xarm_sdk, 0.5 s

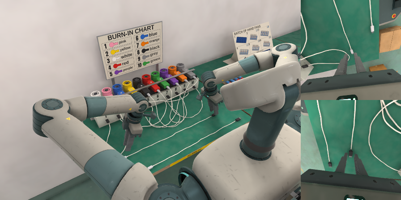R 521 -390 836, -2 -29 -96, 100 -6 0, 28. L 524 172 880, 5 30 -95, -99 16 0, 26. Base. Camera -98 348 1657, 70 -36 -62, -49 -87 -5
right.set_servo_cartesian([521.2, -390.3, 836.1, 180.0, 17.1, 86.5])
right.set_gripper_position(185)
left.set_servo_cartesian([523.8, 171.9, 880.0, -179.8, 17.9, -99.1])
left.set_gripper_position(173)
base.move(0.0, 0.0, 0.0)

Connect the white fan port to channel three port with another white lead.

right.set_servo_cartesian([521.3, -390.2, 836.1, 180.0, 17.1, 86.5])
left.set_servo_cartesian([523.8, 194.2, 837.5, -180.1, 17.6, -93.9])
